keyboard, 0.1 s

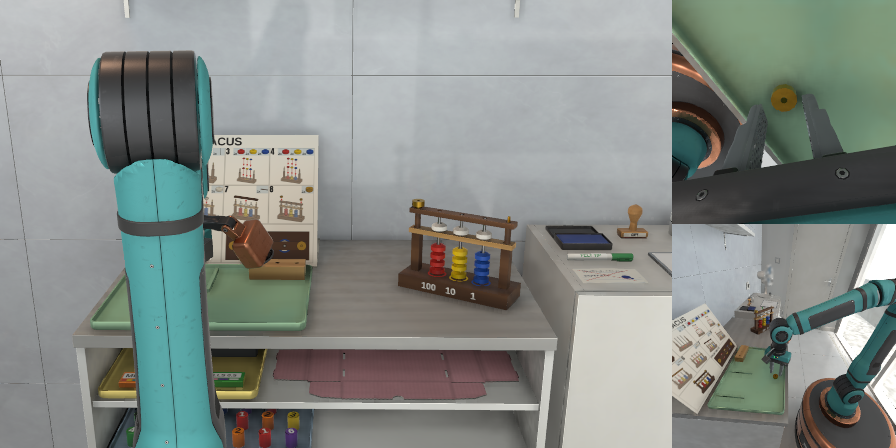R -269 551 1257, 0 100 -1, 32 1 95, 34. Camera 599, 0 31 95, 100 0 0

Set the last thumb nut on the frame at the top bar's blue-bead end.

> f5
